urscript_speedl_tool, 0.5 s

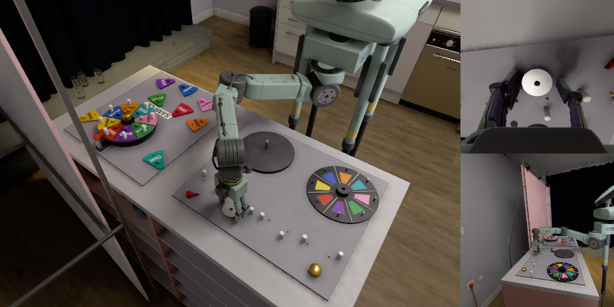R -6 827 557, 0 100 0, -73 0 69, 70. Base. Camera 855, -1 72 69, 100 1 0

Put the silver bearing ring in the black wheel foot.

speedl(in_tool([0.000, 0.000, 0.000, 0.00, 0.00, 0.00]), a=5)
rq_move(163)
set_base([0.000, 0.000, 0.000])
